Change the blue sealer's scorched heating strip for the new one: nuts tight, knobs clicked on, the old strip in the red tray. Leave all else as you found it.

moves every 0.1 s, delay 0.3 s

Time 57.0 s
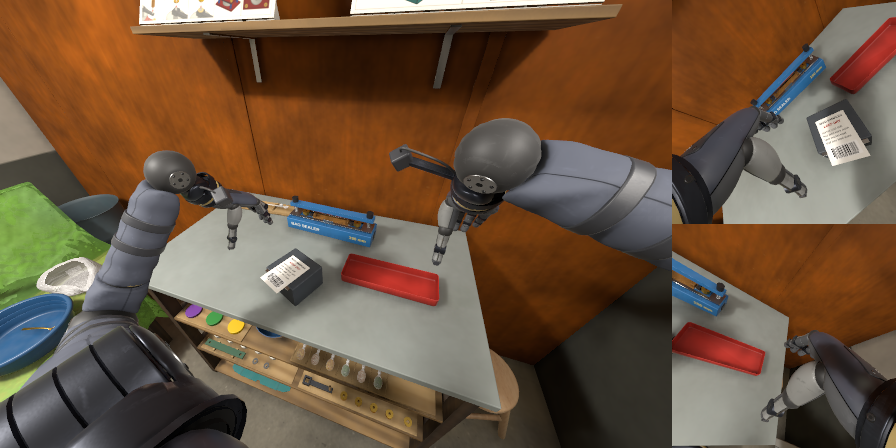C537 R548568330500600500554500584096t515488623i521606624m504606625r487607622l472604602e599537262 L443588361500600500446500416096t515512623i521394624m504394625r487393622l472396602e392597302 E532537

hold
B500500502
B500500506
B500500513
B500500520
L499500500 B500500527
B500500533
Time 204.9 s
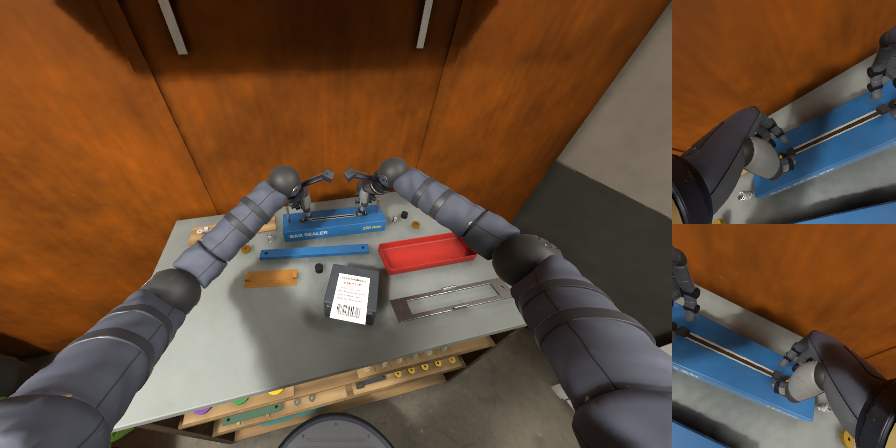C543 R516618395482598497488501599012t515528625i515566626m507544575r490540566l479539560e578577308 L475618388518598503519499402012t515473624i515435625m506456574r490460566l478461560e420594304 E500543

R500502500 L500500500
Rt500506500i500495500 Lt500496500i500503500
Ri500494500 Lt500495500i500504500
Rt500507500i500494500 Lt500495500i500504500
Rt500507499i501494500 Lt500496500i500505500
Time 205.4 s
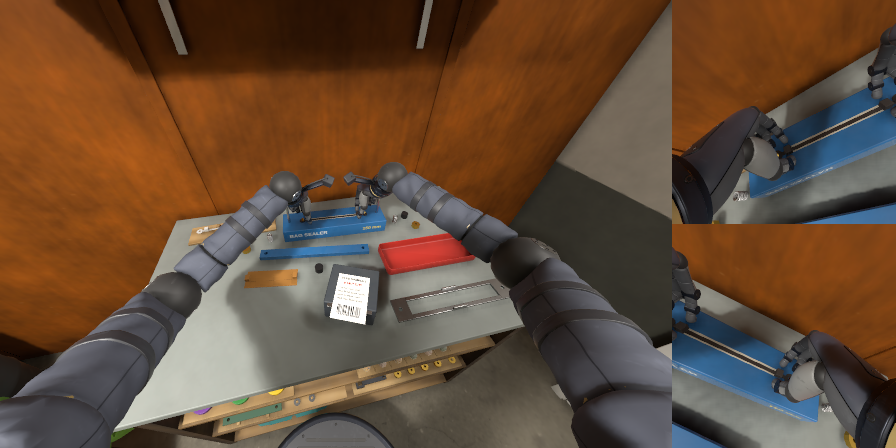C543 R516619395482598497488501599011t515529625i515566626m507544575r490540566l479539560e578578308 L475619388518598503519500402012t515472624i515435625m506456574r490460566l478461560e420595304 E500543

Rt500507499i501494500 Lt500496500i500505500
Ri500499499 Lt500496500i500505500
Rt500508497i501492497m500500499r500500499l500500499 Lt501500500i500501500
Rt501514495i502486495m500500497r500500497l501500497 L500500500t501494498i501507498m500500499r500500499l501500499
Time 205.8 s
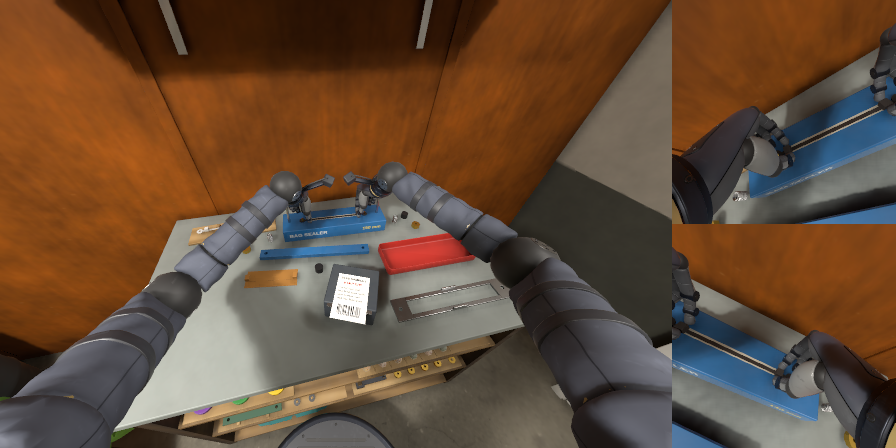C543 R516619395482598497488501599002t515535625i516559626m507544575r490540566l479539560e578578308 L475619388518598503519500402003t515467624i516440626m506456574r490460566l478461560e420595304 E500543

Rt502518493i504481493 Lt501488496i502513495m500500497r500500497l501500497
Ri503481493m500500497r500500497l501500497 Lt501484494i503517493
R500501500m500500497r500500497 L500499500m500500497r500500497l501500497
R500496500i502482493m500500497r500500497l500500498 L500495500t502484494m500500497r500500497l501499497
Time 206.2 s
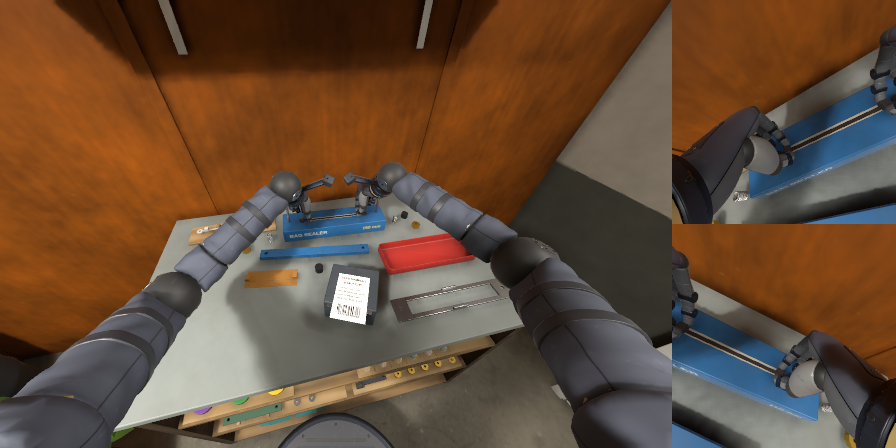C543 R516619395482598497488500599000t515536624i516558626m507544573r490540564l479539558e578578308 L475619388518598503519500402001t515465624i516442626m506456574r490460566l479461559e420595304 E500543

R501491500m500500497r500500497l500500498 L500490500i503516494m500500497r500500497
R501487500t501515495i503485494m500500497r500500497l500501498e503491502 L500487500m500500497r500500497l500500498
R500487499t501509497i502490496m500500497l500501498 L500487499m500500497r500500497l500500498
R500491500t500508497i501491497m500500497r500501498l500501498 L500492500
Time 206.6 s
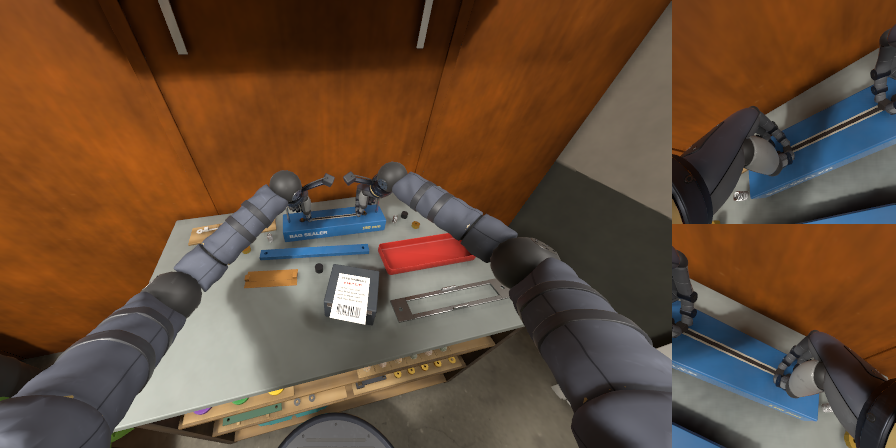C543 R516618395482598497488501599000t516537624i516558626m507544569r490540560l479539555e578577308 L475618388518598503519500402000t515464624i516443625m506456570r490460561l479461555e420594304 E500543

Rm500500497 L500497500t501484495i502517493m500500497r500499498l500499498
Rm500501498r499501499l500501499
Rr499502499 Lm500500497l500499499
R500498499 L499498500m500499498r499499499l500499499
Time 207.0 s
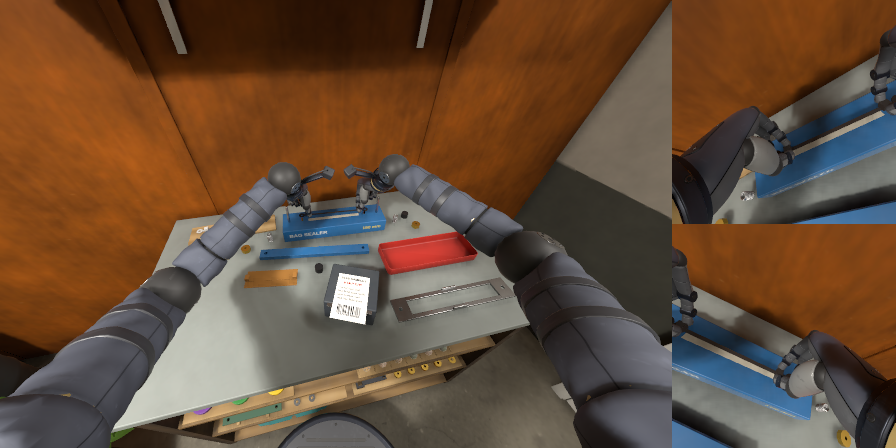C543 R517614395482598497488501599000t515536624i516558626m507544565r491540558l479540552e578575309 L475614388518598503519500402000t516464624i517443625m506456567r490460558l479460553e420592305 E500543

R500487499 L499488500
R501475500 L501476499
R506470498 L506469497m500500499r500499499l500499500
R512471494 L512470494
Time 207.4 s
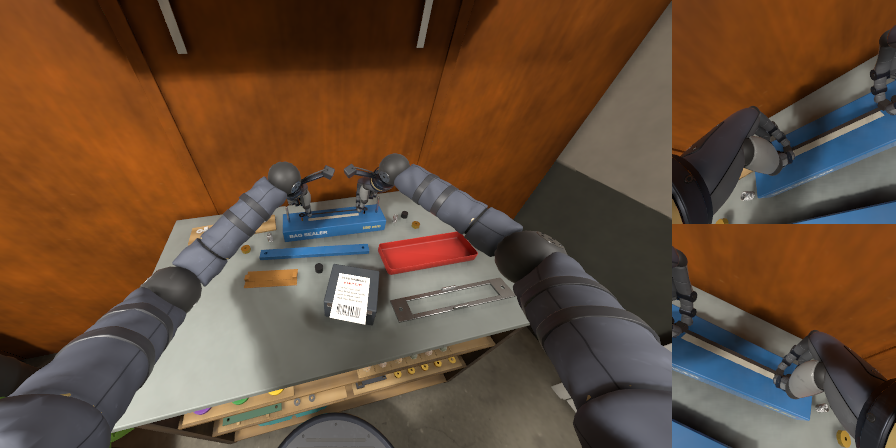C543 R516613394482598497488501599001t515536624i516558626m507545564r490542557l478541552e579574309 L475613388518598503519499402000t515464624i516443625m506455563r490459557l478459551e420592305 E500543

R522477490 L522478490
R531485487500499500500 L531486486e515493506
R536494485t501509498 L536493484
R536498485 L536498484500499499500
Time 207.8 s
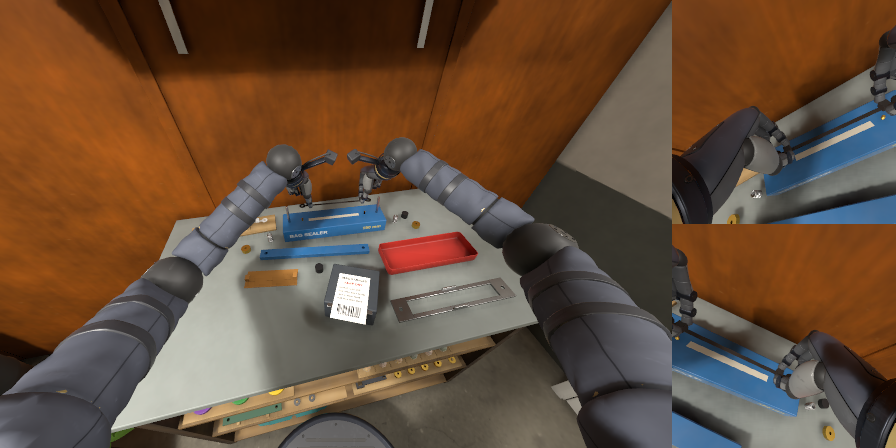C543 R520601393482598498488500599001t515536624i516558626m507545564r490542557l478541552e584569308 L479601387518598503519500402000t515464624i516443625m506455563r490458556l478458551e424587308 E500543

R536501485 L536502484
R535503485499499499500e529499481 L535503484
R536505485 L535505484
R536506485 L536507484
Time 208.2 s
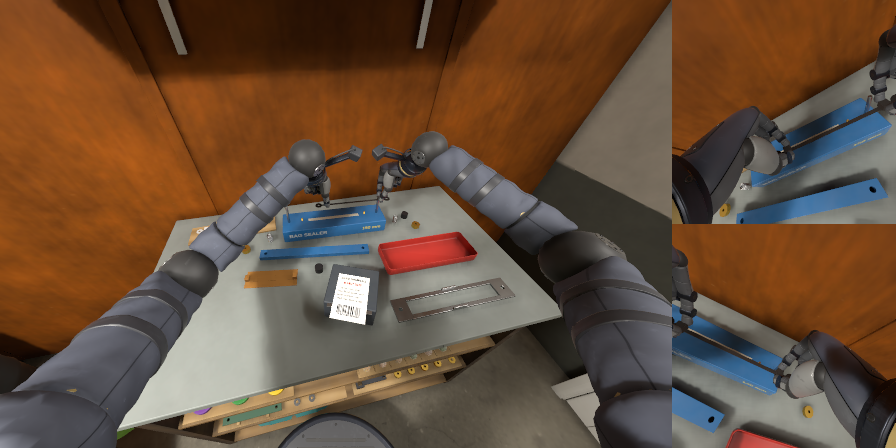C543 R535598387482598498487500599001t515536625i516558626m507545564r490542557l478541552e597570301 L494599380518598503520500402000t515464624i516443625m506455563r490458556l478458551e433587310 E500543

R536508485 L535508484500499500500
R535509485500499500500 L535509484e522500499
R534510485 L535510484e518494501
R534511485 L534511485e515488504
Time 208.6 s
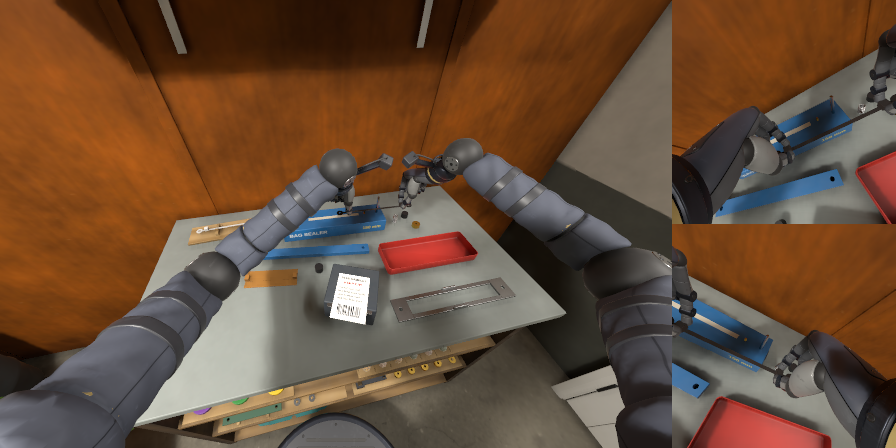C543 R551601380483598497487501599001t516536625i516558626m507545564r490542557l478541552e609571291 L509601373519598503520500402000t515464624i516443625m506455563r490458556l478458551e443588309 E500543

R534512486 L534512484e514486504
R533513486 L533513485500499499500e516486504
R533515486 L533515485e518486503
R532517486500499499500 L532517485e519485502
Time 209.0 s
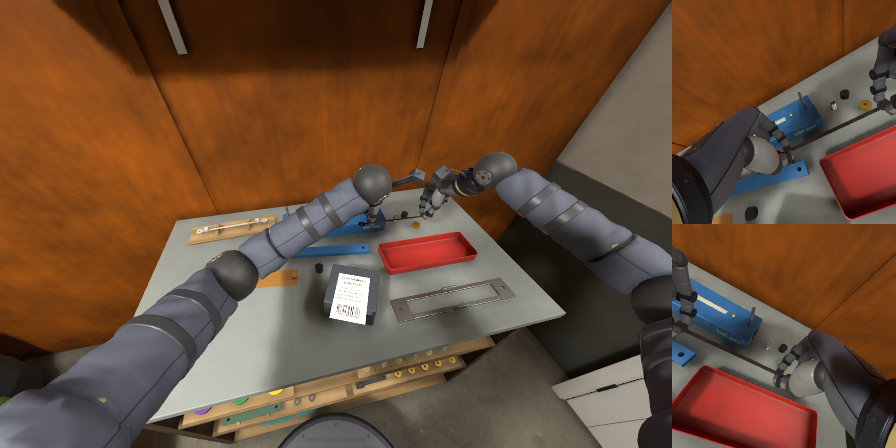C543 R566605373483599497486501599001t515536625i516558626m507545564r490542557l478541552e618571280 L524606366518598504521500402000t515464624i516443625m506455563r490458556l478458551e451584310 E500543

R530519487 L530519486e520487500
R527521488 L527521488e519489499
R518519492 L518519492e513491500
R509515496 L509515496e506492501
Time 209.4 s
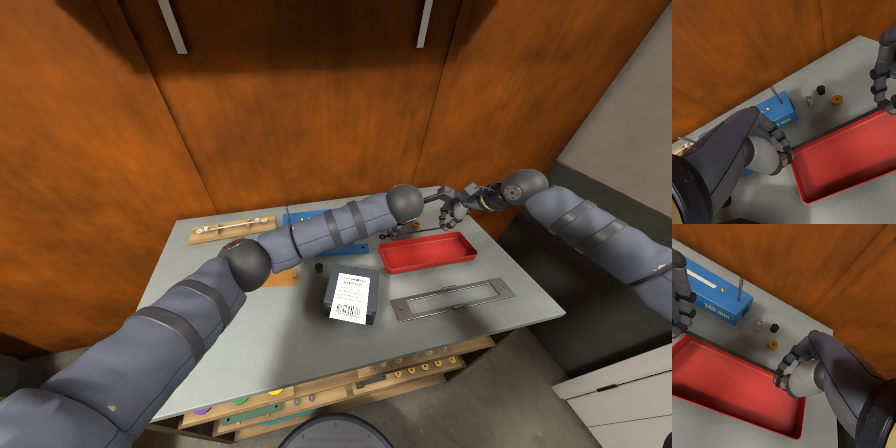C543 R580612367484599497485501599001t515536625i516558626m507545564r490542557l478541552e624571270 L539613359519598504522500402000t515464624i516443625m506455563r490458556l478458551e459578311 E500543

R503509499 L502509499e501495501
R501505500 L500504499e501493502
L500501499e500493502
Le500494502
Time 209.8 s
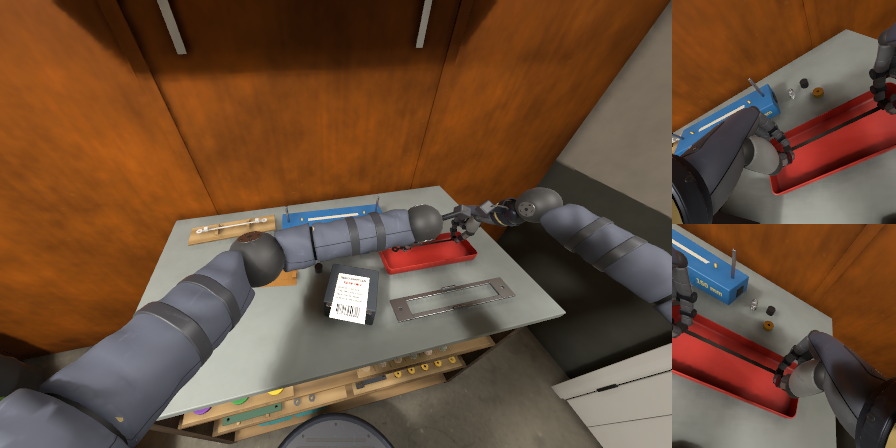C543 R586620364484599497485501599001t515536625i516558626m507545564r490542557l478541552e625572266 L545620356519598504522500402000t515464624i516443625m506455563r490458556l478458551e462575311 E500543

hold
hold
hold
hold
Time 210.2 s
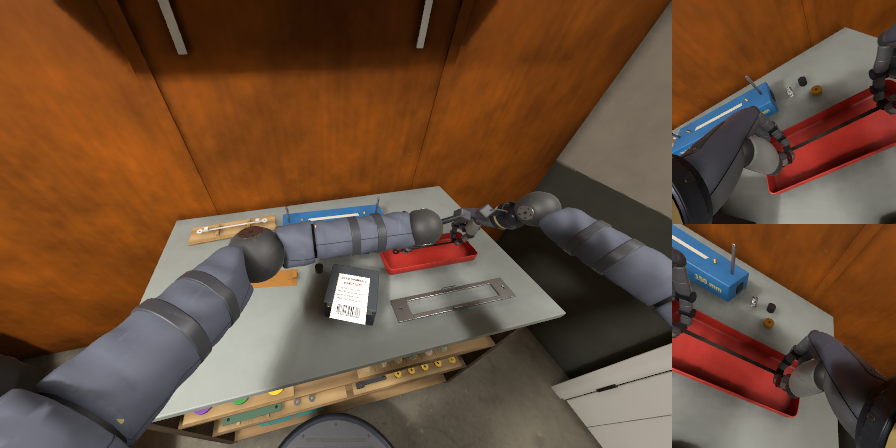C543 R587621364484599497485501599001t515536625i516558626m507545564r490542557l478541552e625572266 L546621356519598504522500402000t515464624i516443625m506455563r490458556l478458551e462573312 E500543

R500506499 L499506501
R499513500 L499513501
R499517500 L499517501
R500517500500501500500 L500518500
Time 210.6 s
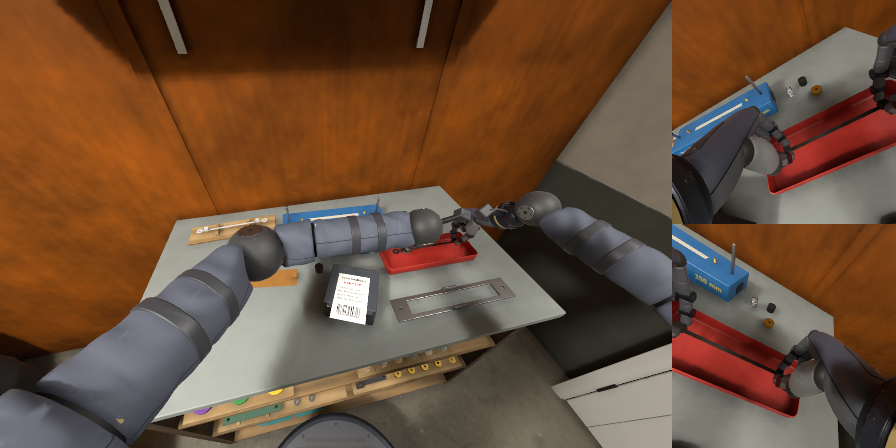C543 R587621364484599497485501599001t515536625i516558626m507545564r490542557l478541552e625572266 L545622356519598504522500402000t515464624i516443625m506455563r490458556l478458551e462573312 E500543

R500514500 L500515500
R500511499500500500500t501507498i501493498 L500510500t501488496i502513496r500499500
R500505500t500502499i500498499 Lt500496499i501504499
Rt500499500i500501500 Lt500501500i500499500r500501500
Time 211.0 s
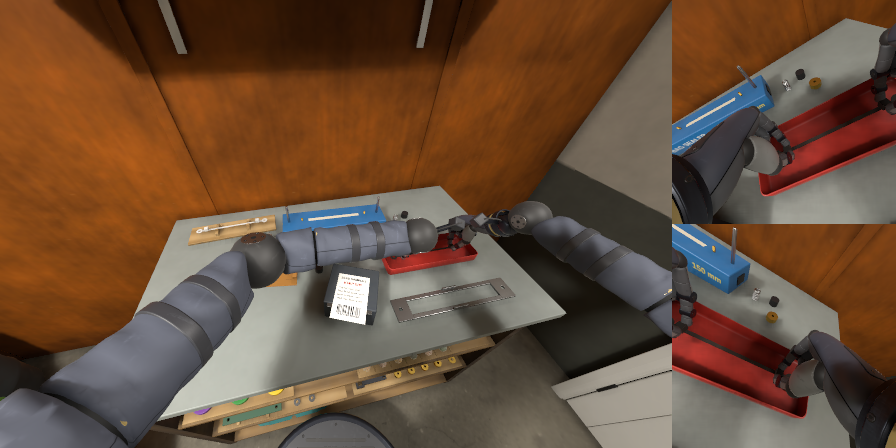C543 R587628364484599497486501599001t516536625i516558626m507545564r490542557l478541552e625574266 L545629357519598504522500402000t515464624i516443625m506455563r490458556l478458551e463577310 E500543

Rt500498500i500502500 L500500500t500502500i500498500r500501500
Rt500497500i500503500 Lt500503500i499497500
Rt500496500i499504500 Lt500504500i499496500
Rt500494500i499505500m500500503r500499502l500499502 Lt500505500i499494500m500501505r500500503l501502502
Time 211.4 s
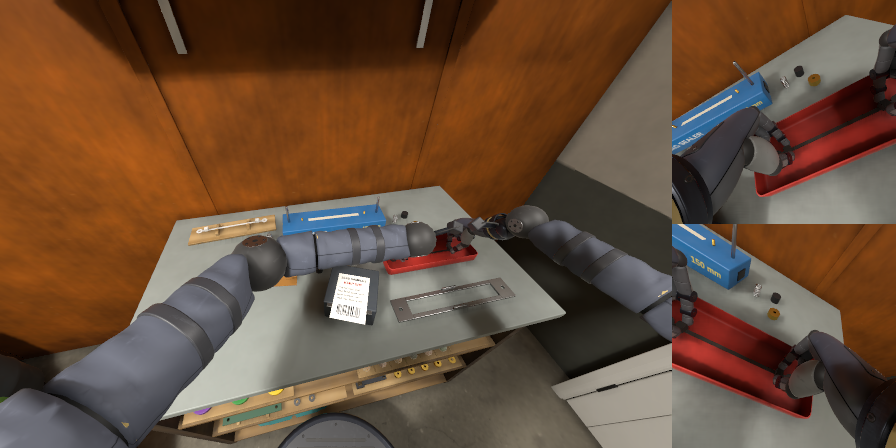C543 R587630364484599497485501599004t515534625i516560626m507545564r490542557l478541552e624575266 L545630357519598504522500402003t515466624i516441626m506455562r490458556l478458551e463578310 E500543

Rm500499506r500498506l501498505 Lm500501504r500501504l500501503
Rm500499504r500500505 Lm500501507r500501507l501502505
Rm499498505r500500503l500500503 Ll500501503
Rm499499505r500500502l500500503 Lm500499504r500500504
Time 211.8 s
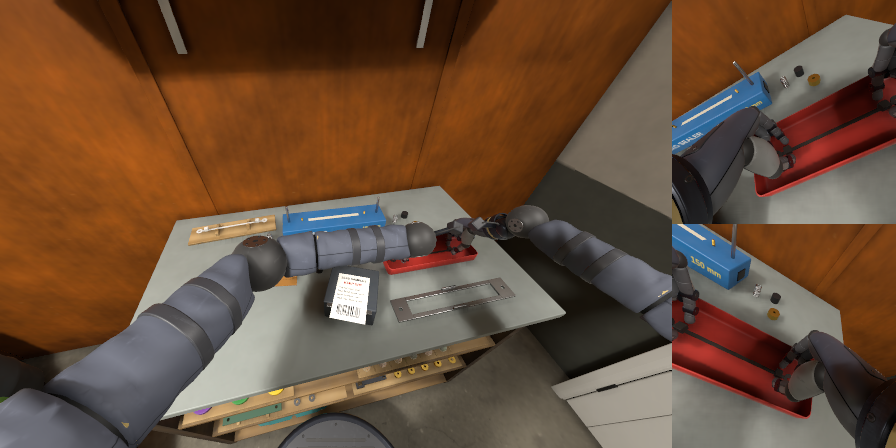C543 R587630364484599497485501599012t515528625i515565626m507545567r490541559l478540554e624575266 L545630357519598504522500402011t515471624i515435626m506456566r490459559l478459553e463578310 E500543

Rr500500502l500500502 Lm500500502l500500502
Rr500500502 Lm500500502r500500502
Rm500501501r500500502l501500501 Lm500500502
Rm500501501 Lm500500502l500500502
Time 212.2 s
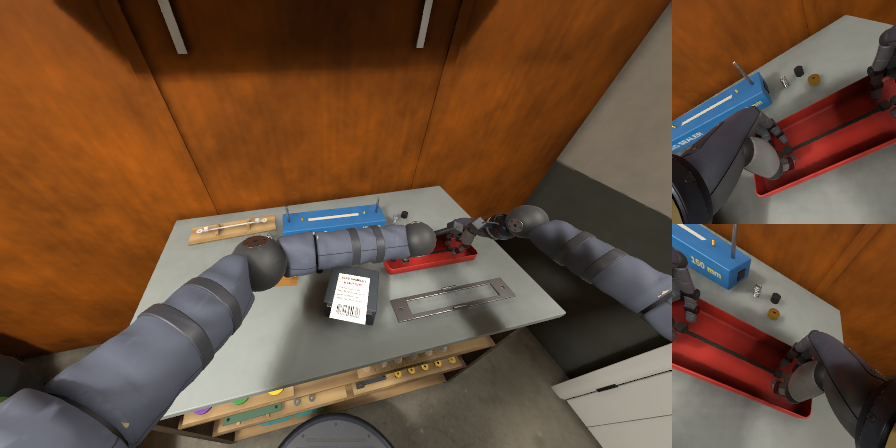C543 R587630364484599497485501599012t515527625i515566626m506543573r490541564l478539558e624575266 L545630357519598504522500402012t515472624i515434626m507456571r490459565l478460557e463578310 E500543

hold
Rr500499501 Lm500500501
R500499500 L499498500l501501501
R500490500 L499490500
R499479500 L500479500
R499467500 L500467499e498481506
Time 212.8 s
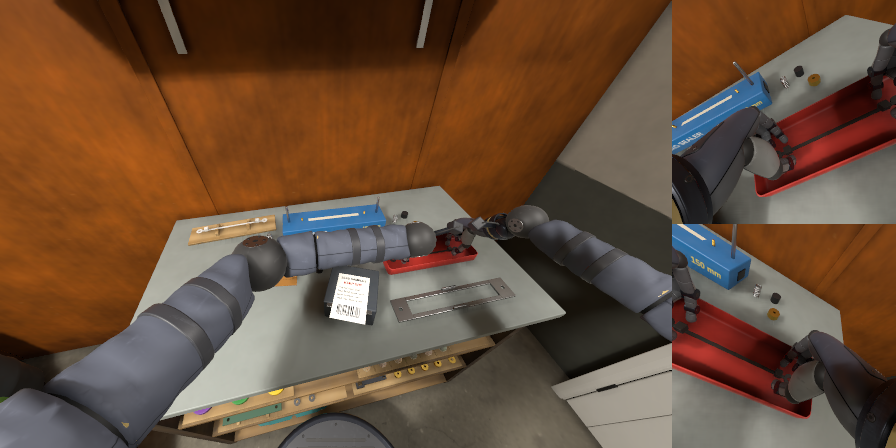C543 R587630364484599497485501599012t515527625i515566626m506544574r490540566l479539559e624575266 L545630357519598504522500402012t515472624i515434626m507456574r490459566l478461559e463578310 E500543

R500459499 L500459499e498478506
R500454499 L500454500e499469507
R500454500 L500455500e499465506
R499458500 L499458500e499468504
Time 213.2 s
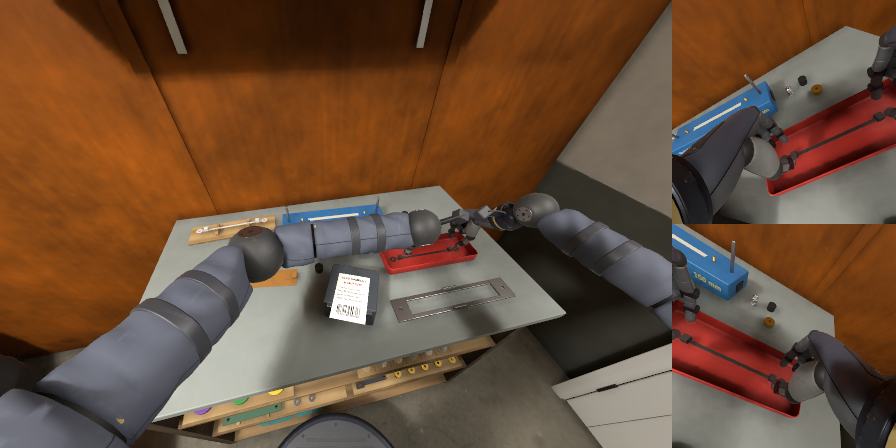C543 R587617364484599497485501599012t515527625i515566626m506544574r490540566l479539559e626571266 L545617357519598504522500402012t515472624i515434626m507456574r490460566l479461560e462571312 E500543

R500464500 L500464499e499468503
R500474500e500492504 L500474500e499475501
R500482500e500493502 L500482500
R500490501e499494503 L500490500
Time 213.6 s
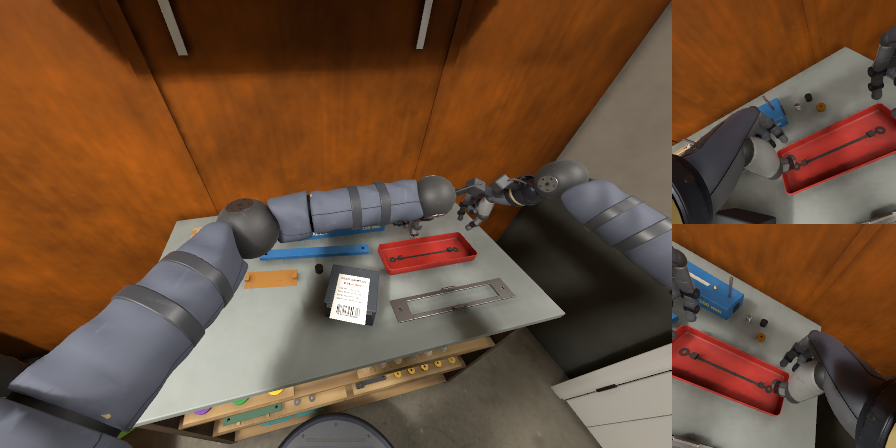C543 R587598364484599497485500599012t515527625i515566626m506544574r490540566l479539559e626566268 L545599356519598504522500402012t515472624i515434626m507456574r490460566l479461560e462556314 E500543

R499499500
hold
hold
B500500501
